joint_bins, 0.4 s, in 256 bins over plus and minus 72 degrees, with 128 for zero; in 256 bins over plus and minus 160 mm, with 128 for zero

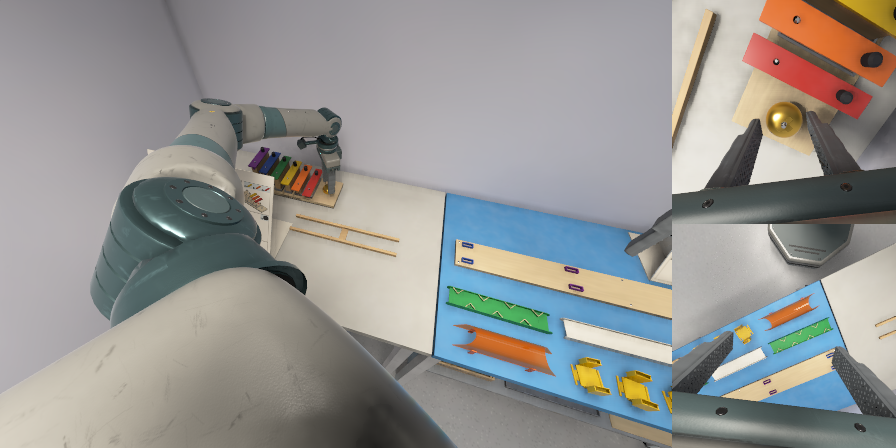R joints 112 31 -89 112 -68 95 -99, 511 -107 1268, 0 0 -100, 0 100 0, 128. L joints 47 66 -66 70 80 -69 -19, 542 647 835, 0 1 -100, 36 93 1, 58. Torso joints 832. Base. Head 51 52. Camera 103 61 1549, 38 47 -80, 78 -63 0

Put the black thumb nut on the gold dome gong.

128 128 128 128 128 128 128 255 131 142 132 159 129 117 150 91 128 128 128 128 128 128
